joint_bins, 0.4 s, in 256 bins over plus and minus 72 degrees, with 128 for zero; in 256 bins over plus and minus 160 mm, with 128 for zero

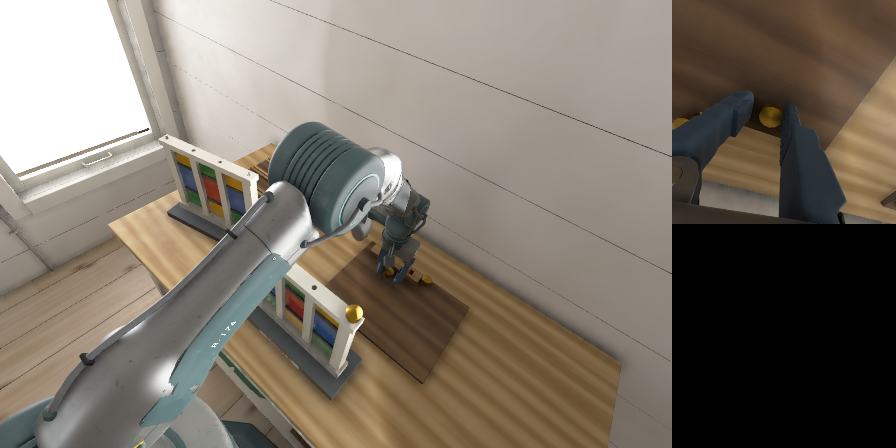R joints 8 57 78 0 45 -7, 686 -87 773, 1 0 -100, 0 100 0, 39. Torso joints 144. Base. Camera 141 -202 1500, 60 32 -73, 56 -82 11

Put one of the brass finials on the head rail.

128 129 128 128 128 128 110 128 128 128 128
